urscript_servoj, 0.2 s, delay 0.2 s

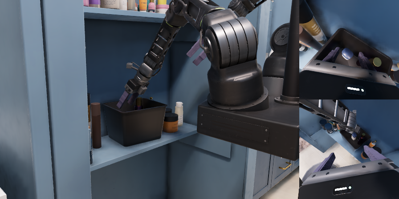R joints 9 -18 9 144 23 23 101, 430 -136 396, 52 40 -76, 77 -61 21, 110. L joints -39 70 -29 78 138 -20 78, 707 13 172, 58 13 -80, 22 -97 0, 72. Torso joints 534. Camera -319 839 476, 70 -68 -21, -69 -72 1
servoj([0.1522, -0.3112, 0.1621, 2.5143, 0.3954, 0.4053, 1.7555]) # right
rq_move(0) # right
servoj([-0.6759, 1.2248, -0.5019, 1.3540, 2.4006, -0.3547, 1.3545]) # left
rq_move(87) # left
set_torso([0.534])

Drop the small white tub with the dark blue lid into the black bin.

servoj([0.1512, -0.3100, 0.1603, 2.5164, 0.3969, 0.4017, 1.7528]) # right
servoj([-0.9072, 1.0102, -0.6707, 1.7035, 2.2814, -0.1995, 1.4422]) # left
rq_move(45) # left
set_torso([0.535])
